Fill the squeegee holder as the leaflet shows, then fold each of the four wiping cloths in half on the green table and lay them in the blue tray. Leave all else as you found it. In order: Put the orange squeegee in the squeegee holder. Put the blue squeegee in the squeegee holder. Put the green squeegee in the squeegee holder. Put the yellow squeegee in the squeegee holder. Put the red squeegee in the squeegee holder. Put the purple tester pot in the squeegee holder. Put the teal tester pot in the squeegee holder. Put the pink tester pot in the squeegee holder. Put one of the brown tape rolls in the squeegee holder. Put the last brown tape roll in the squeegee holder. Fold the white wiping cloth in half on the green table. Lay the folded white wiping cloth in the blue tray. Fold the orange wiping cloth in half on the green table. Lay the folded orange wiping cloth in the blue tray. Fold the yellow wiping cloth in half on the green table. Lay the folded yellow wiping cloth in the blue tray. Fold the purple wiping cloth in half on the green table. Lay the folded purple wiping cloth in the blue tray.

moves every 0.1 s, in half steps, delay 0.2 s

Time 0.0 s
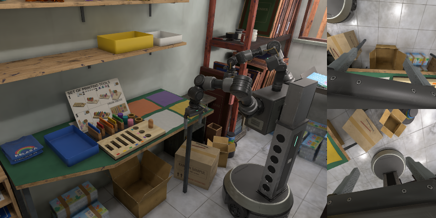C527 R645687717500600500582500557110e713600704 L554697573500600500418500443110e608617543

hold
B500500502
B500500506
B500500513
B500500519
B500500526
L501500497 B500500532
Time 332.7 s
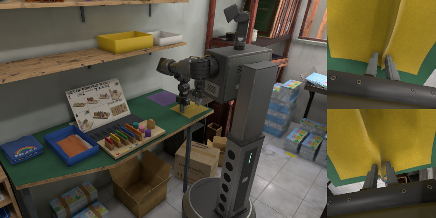C527 R582726707500600500431500572019e628617711 L546726672500600500569500428018e508621639

R500508500500500500497 L498508501500500500497
L498506501
R501508502500500500497
L498508501500500500497
R501508502500500500497
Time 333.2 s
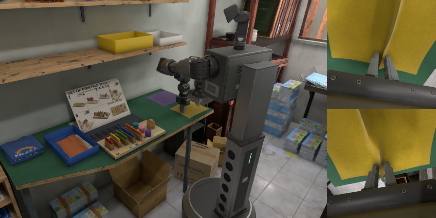C527 R581726707500600500431500572015e628617711 L546726672500600500569500428014e508621639

L498506501500500500497
R501510502498500501497
L496508501500500500497
R501508502500502500497
hold
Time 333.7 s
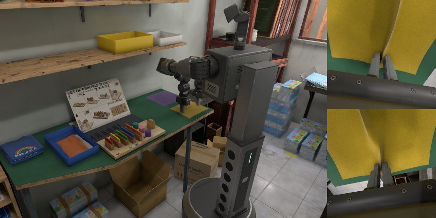C527 R582726707500600500431500572007e628617711 L546726672500600500569500428010e508621639

hold
hold
R499510503 L495506504
hold
R499508503
L496508501
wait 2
L496506501
hold
L497508503500500500497
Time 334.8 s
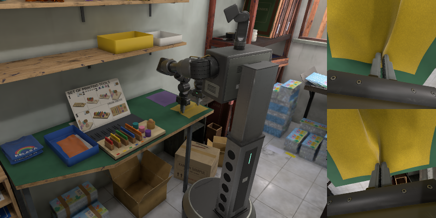C527 R582726707500600500431500572002e628617711 L546726671500600500569500428006e508621639

hold
hold
L494506502
R499510503
hold
R499508503 L495508504501500502508
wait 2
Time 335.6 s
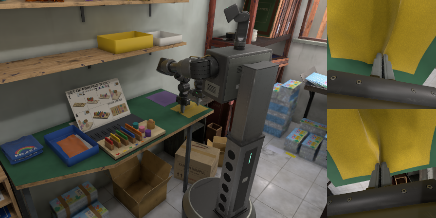C527 R582726707500600500431500572002e628617711 L546726671500600500569500428002e508621639

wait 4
R499504503 L494502502500500500490
R499500503 L494498502
R499492503498498501500 L495490504
R501482502 L498482501500498500500
R502472499500498500500 L500474500
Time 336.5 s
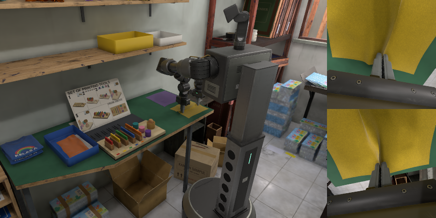C527 R581726707500600500431500572002e628617712 L546725672500600500569500428002e508621639

R502468499500498500500 L501468497500498500500
R498464501500498500500 L498464501
R496460501500498500500 L495460504500498500500
R492456507 L492458507
R488456509 L487456510
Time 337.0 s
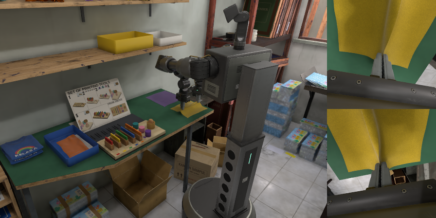C527 R581718708500600500430500571002e630612713 L545718672500600501570501429002e506616639

R484454513 L484456513
R482456514 L479456517
R479456517 L477456518500502500500
R479458517500502500500 L477458518
R481460516 L479460517
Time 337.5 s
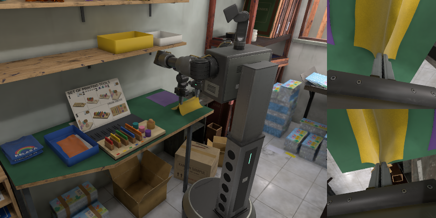C527 R578707710500600500429500571002e629605714 L542707675500600501571501429002e504608639

R482462514500502500500e488472496 L481462516
R485466512e488470496 L482466514498502501500
R487470510 L485470512
R488476509 L487476511500502500500
R490482508500502500500 L490480508
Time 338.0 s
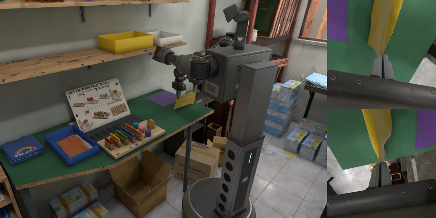C527 R573698714500600500430500572002e627598713 L536698679500600500570500428002e502601638

R494486507 L491484506
R495488504 L495490504
L496496501
L498498501
hold
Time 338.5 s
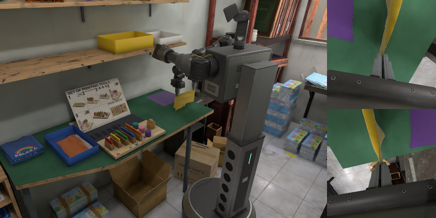C527 R571694716500600500431500572002e625595712 L535694681500600501569500428002e501597638

hold
hold
hold
hold
hold
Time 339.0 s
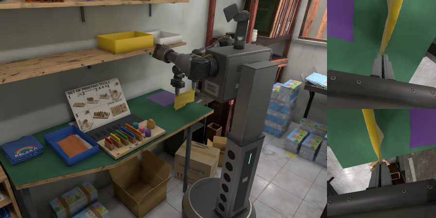C527 R571694716499600500431500572002e625595712 L534694681500600500569500428002e501597638

hold
hold
hold
hold
hold
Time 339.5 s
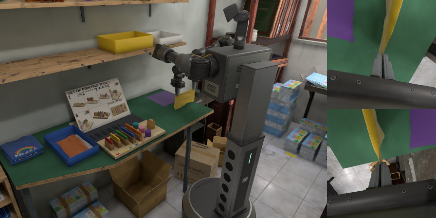C527 R571694716500600500431500572002e625595712 L534694681500600500569500428002e501597638

hold
hold
hold
R501504497 L503504497
R504508494 L506508493499502498500
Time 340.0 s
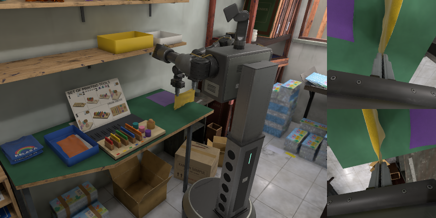C527 R571694716499600500431500572002e625595712 L534694681500600500569500428002e501597638

R507514491 L509514490
R509518490 L511518489
R512524487 L516524485
R517526483 L519528484500498500500
R522528479 L522530479
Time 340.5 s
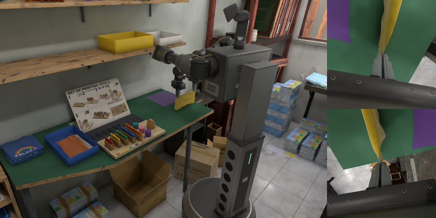C527 R573697714500600500431500572002e626597712 L536697679501600500569500427002e501599638

R525530475 L525530475
R524532473 L526530473
R524530473 L527530475
R525532475 L525532475
R525532475499500498500 L525532475
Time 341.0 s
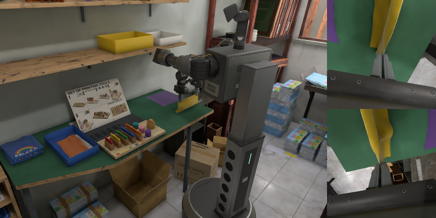C527 R578704708499600500431500572002e629601714 L542704674501600500569500428002e502605638

R525532475 L525532475
R524532473 L525532475
R525532475 L523532476
R525532475e507518502 L524532473
R524532478 L523532476
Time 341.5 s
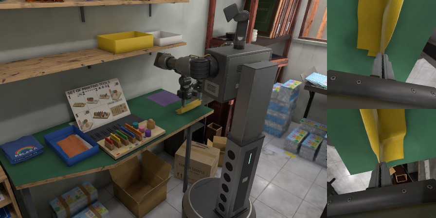C527 R584712702500600500431500572002e632607714 L548712668501600500569500428002e504611638

R521530477 L523532476
R522528479 L520526479
R520526479 L520526479
R517522483 L517522483
R513518484 L515520483
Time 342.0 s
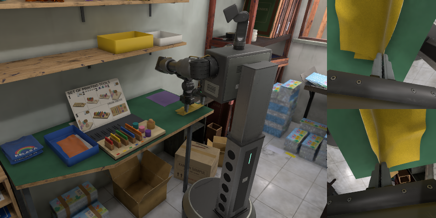C527 R589720696500600500431501572002e634613715 L553720662501600500569500428002e506618638

R512516487 L512514487
R511512489 L511512489
R510508492 L509508490
R506506493 L506506493
R505504496 L503502497
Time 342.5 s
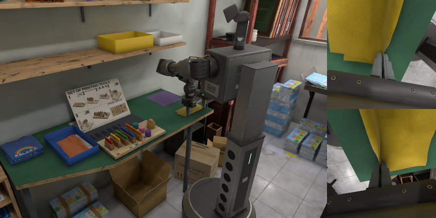C527 R592724693500600500431501572002e636616714 L556724658500600500569500428002e508623638

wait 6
R502500499
hold
hold
hold
R504500494500500500523 L505500496500500500524
R507500491 L509500490
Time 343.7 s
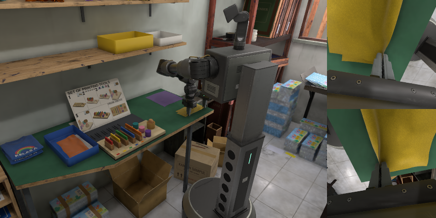C527 R593724692500600500431500572002e636617714 L557724658500600500569500428002e508623638

R511500489 L512500487
R512500491 L511500489
R508496493 L506496493e507492506
R503492497 L503492497e505488507
R500486500 L500488500e501490504
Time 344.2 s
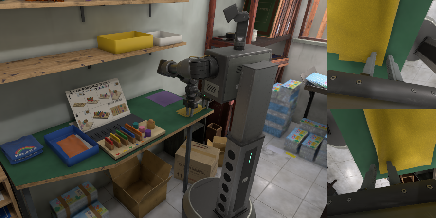C527 R595724690500600500431500572025e637618715 L559724656500600500569500428026e509624639

R500486500 L500486500
R497486499 L500486500
R497488499 L500488500
L500492500
R500496500
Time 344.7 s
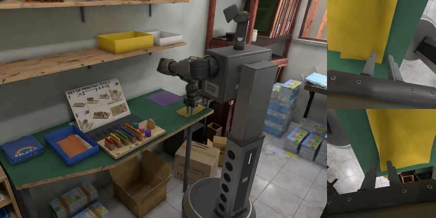C527 R595721690500600500431500572025e638616715 L559721656501600500569500428026e509621639

hold
hold
R499500503500500500510 L496500501500500500520
R498502505 L493502505
R496502506 L491504510
R494504507 L492504512
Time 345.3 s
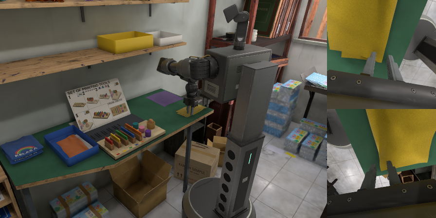C527 R595721691500600500431501572032e638615715 L559721656500600500569500428029e509621639

R494508507 L493508509
R496512506503500501500 L494512507499502503500
R499512503 L497514503
R500512500 L499512503500500500500
R500512500 L500510500
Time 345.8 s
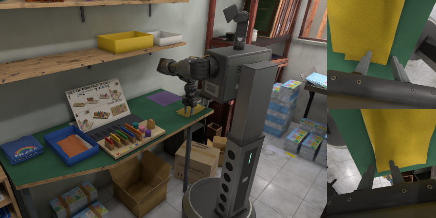C527 R594723692500600500431500572035e637616715 L557723658500600500569500427046e509621639

R500510500 L498510501
hold
hold
hold
hold
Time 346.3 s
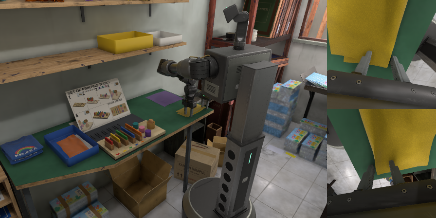C527 R594725692500600501431499572035e637618715 L557725659500600500569500428046e509623639

R500502500 L499502498
R500504500 L499504498
R500506500
R500506500 L500504500
R500506500
hold
R500506500 L500504500
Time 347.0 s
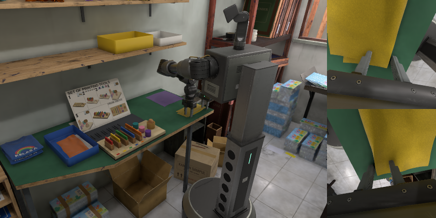C527 R594726692500600501431499572035e637619714 L557725658500600500569500428046e509623639

hold
hold
R500504500 L500504500
hold
hold
R500504500497500499497 L500504500500500500497
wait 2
R499504498500500500497 L501504497497500499497
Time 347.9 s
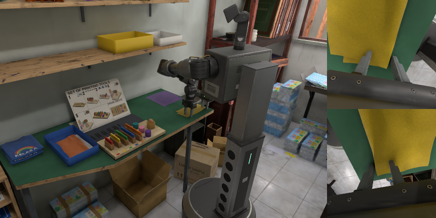C527 R594726692500600501431499572035e637619714 L557725658499600501569501428044e509624639

R501504497
R501506497497498499497 L501504497499500498497
hold
R503504497497500499497 L501504497499500498497
hold
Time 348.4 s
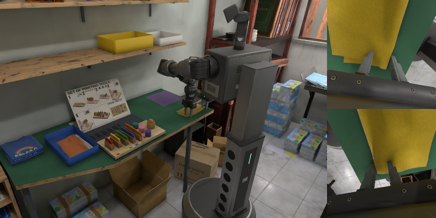C527 R594726693500600501431499572027e637619714 L557725659499600501569501428038e510623639

R503504497499500498497 L501504497497500499497
hold
R503506497499500498497 L503504497499500498497
hold
R503506497498500501497 L503504497499500498497
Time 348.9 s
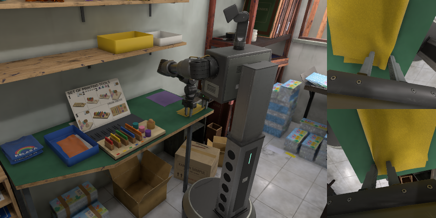C527 R594726693500600501431499572020e637619714 L556725659499600500569501428031e509623639

hold
R505504496497500499497 L501506497497500499497
L501504497
R503506497497500499497 L503504497497500499497
hold
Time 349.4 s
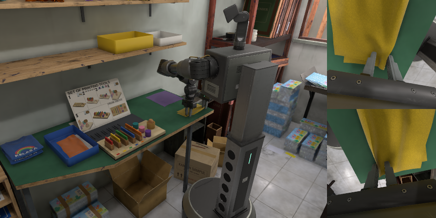C527 R594726693499600501431499572016e637619714 L557725659499600500569501428026e509623639

R504506499499500498497 L503504497499500498497
R504504499
L502504499499500498497
R504506499
L501506497498500501497
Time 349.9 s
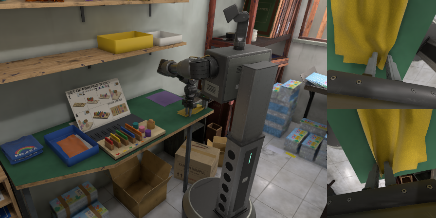C527 R594726692500600501431499572013e637619714 L557725658500600500569501428019e509624639

L501504497
L501504497499500498497
L501504497499500498500
L502504499499500498497
L502506499
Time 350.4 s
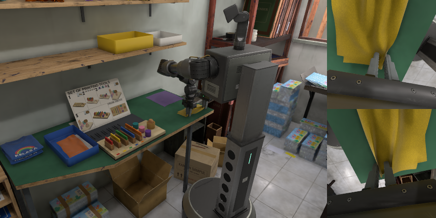C527 R594726692500600501431499572013e637619714 L557725658500600500569501428014e509623639

R504504499 L502504499500500500497
hold
R504506499
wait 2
L501506497
hold
R502506499 L501504497497500499500
hold
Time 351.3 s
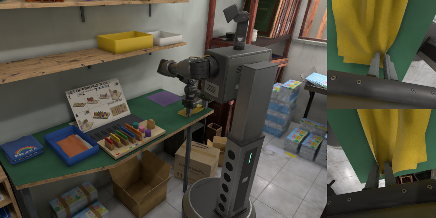C527 R594726692500600501431499572013e637619714 L557725658499600501569501428011e509624639

hold
R502504499
hold
R502506499 L503506497
hold
L503504497
R501504502
hold
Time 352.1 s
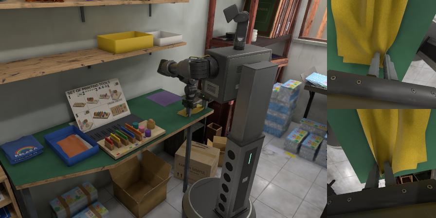C527 R594726692500600501431499572013e637619714 L557725658499600500569501428011e510624639

R501506502
hold
L501506497
R501504502
hold
R499506503
hold
L503504497
R499504503
hold
L502506499
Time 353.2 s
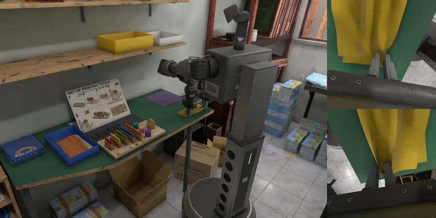C527 R594726693500600501431500572013e637619714 L557725658499600500569501428011e510624639

R499506503
hold
R497504503 L501504497
hold
L501506497
hold
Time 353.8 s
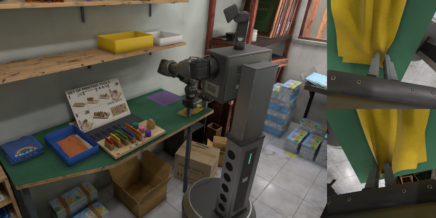C527 R593726693500600501431500572013e637619714 L557725658499600500569501427011e510624639

hold
R498506505 L503504497
hold
R498504505
L502506499
hold
R499504503
hold
R499506503 L501504497
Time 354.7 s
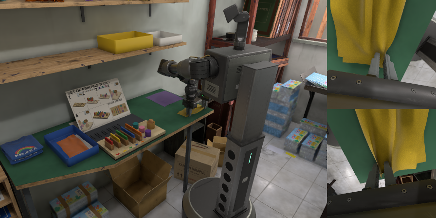C527 R593726693500600500431500572013e636619714 L557725658499600500569501428011e510624639

hold
R499504503
L503506497
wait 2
R499504503500500500496 L501504497499500498497
R497504503500500500504 L501504497499500498504
R496504506
R496504506501500502504 L502504499499500498504
R496504506
R496504506 L500506500497500499504
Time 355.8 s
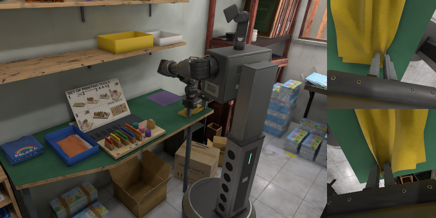C527 R593726693501600500431500572011e636619714 L557725658499600501569501427010e510624639

L498504501498500501504
R496504506500500500500 L498504501500500500504
R498504505500500500504 L496506501500500500504
hold
hold
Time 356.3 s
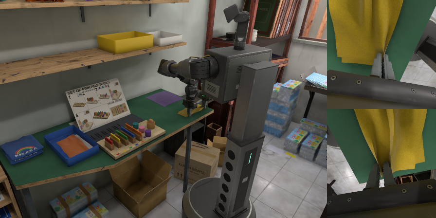C527 R593726693500600500431500572010e636619714 L558725657499600500569500427003e510624639

R498504505500500500490 L496504501500500500490
hold
R500502504 L496502501
R500500504 L498500501
R500500504
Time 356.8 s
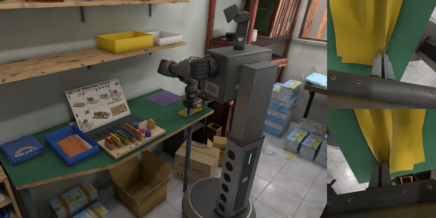C527 R592726693500600500431500572003e636619714 L558725657500600500569500427003e510624639

L498500501
R501500502
R501500502
hold
hold
R499496503 L498496501
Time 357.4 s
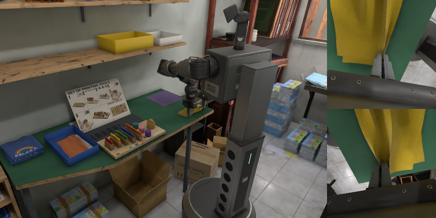C527 R592725694500600500431500572003e636619714 L558725658500600500569500427003e509624639

R499490503500498500500 L496488501500498500500
R497480503 L497480503500496500500
R497474503500496500500 L497476503
R496468506 L495468504500496500500
R495462504 L493462505500496500500
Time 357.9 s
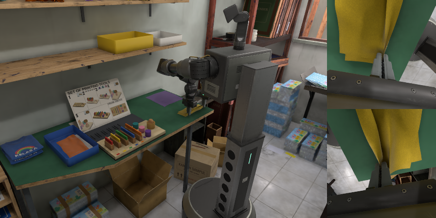C527 R592723694500600500430500572003e637617715 L557723658500600500570500428003e509622639

R496456500500498500500 L492456501
R495450493500500500500 L492450497498500501500
R498446484500504500500 L490444491498504501500
R501440474502508499500e489458500 L488440485498508501500
R500436468501510497500e487454499 L488438479500510500500
